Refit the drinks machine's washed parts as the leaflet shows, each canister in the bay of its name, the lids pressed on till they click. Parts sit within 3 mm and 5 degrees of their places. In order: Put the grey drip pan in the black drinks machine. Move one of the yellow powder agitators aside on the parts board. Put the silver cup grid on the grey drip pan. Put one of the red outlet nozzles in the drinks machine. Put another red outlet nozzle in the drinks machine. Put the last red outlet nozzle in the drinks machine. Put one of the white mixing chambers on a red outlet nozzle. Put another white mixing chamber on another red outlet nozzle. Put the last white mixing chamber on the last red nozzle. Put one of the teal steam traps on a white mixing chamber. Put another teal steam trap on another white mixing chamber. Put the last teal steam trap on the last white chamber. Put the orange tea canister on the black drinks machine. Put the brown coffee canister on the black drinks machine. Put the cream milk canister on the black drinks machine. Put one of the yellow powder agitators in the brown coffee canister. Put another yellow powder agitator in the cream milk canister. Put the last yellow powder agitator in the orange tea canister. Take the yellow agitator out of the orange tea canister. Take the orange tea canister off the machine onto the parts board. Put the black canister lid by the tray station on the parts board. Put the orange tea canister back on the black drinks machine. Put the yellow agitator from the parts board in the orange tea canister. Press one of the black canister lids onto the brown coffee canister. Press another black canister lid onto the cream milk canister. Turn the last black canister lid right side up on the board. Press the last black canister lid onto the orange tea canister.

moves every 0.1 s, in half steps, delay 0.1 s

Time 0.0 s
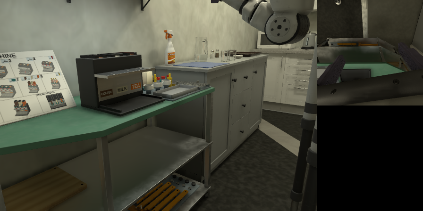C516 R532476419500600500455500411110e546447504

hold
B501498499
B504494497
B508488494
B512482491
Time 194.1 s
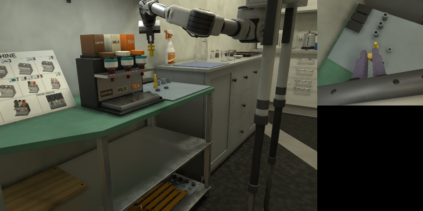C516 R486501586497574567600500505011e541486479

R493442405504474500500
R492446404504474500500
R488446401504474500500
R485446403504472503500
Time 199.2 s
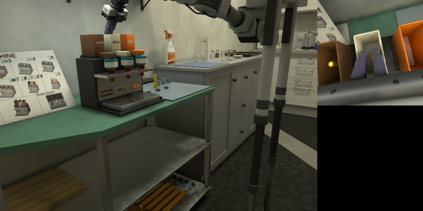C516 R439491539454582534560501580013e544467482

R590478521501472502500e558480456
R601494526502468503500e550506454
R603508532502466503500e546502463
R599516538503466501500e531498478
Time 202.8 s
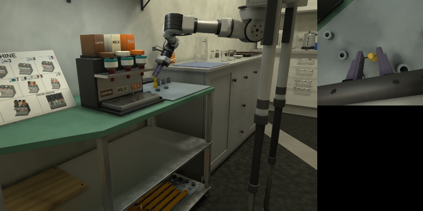C516 R488554612448582476458500591026e517485539

hold
hold
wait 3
R500488500
R502472499
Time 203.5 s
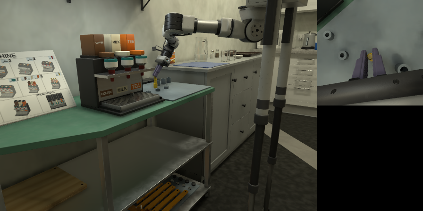C516 R488554612448582476458500591011e517484539

R500446491499504503500
R497422479497510504500
R495408466498516505500
R495402459498520508500
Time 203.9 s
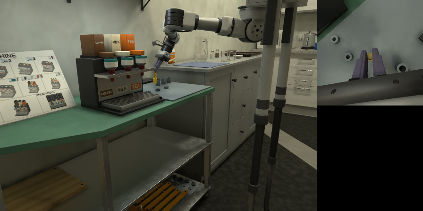C516 R488544610446581478462500592011e518479535

R493402456496522509500
R492402454496524509500
R489402451498524508500
R488402450499524510500e532486413
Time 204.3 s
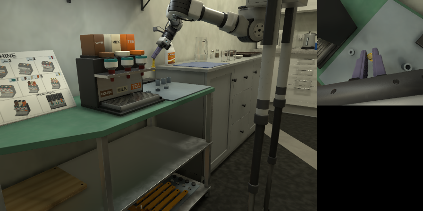C516 R487521600438577486479500598011e526463516

R488404450500524509500e532502413
R489406447500522509500e541492418
R489406444499518507500
R488408442499518507500
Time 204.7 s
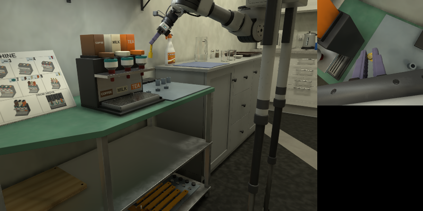C516 R485501589432573497496500600011e534461499

R483410441499520507500
R476414440501522506500
R466420439501526506500
R456430438501532506500
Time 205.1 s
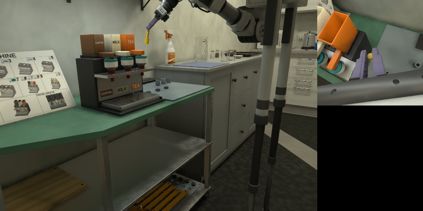C516 R482484578429570506509500600011e542461488

R447446442501536506500
R442458445502538508500
R439470452504538507500e518542467
R438480455503538505500e510542476
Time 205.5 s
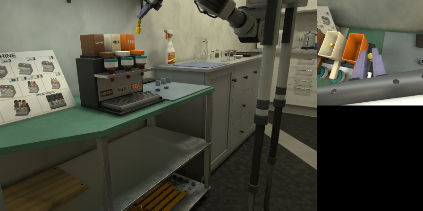C516 R472472565430567524533500594011e548469477

R442490457503536505500e496548489
R447500463502532503500
R458514478497524499500
R472526491493514492500
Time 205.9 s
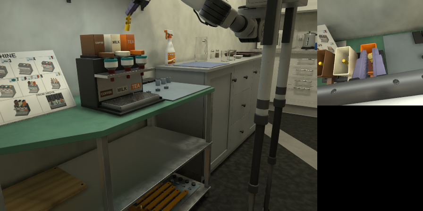C516 R460469556437565543556499583011e548479474

R482532501489506488500
R485532506487502485500
R489532509486500483500
R490534510486498483500
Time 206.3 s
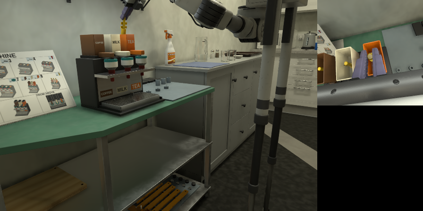C516 R455475555445572543562500579011e544478477

R491532508487498485500
R491526508489500485500
R495516503
R498506501496500497500
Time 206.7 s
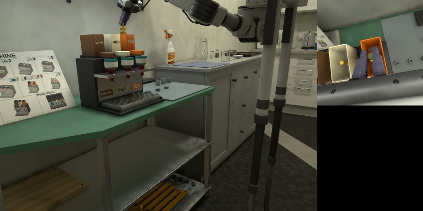C516 R453482557454582535561500579011e540475483

hold
hold
R501512502
R501526502
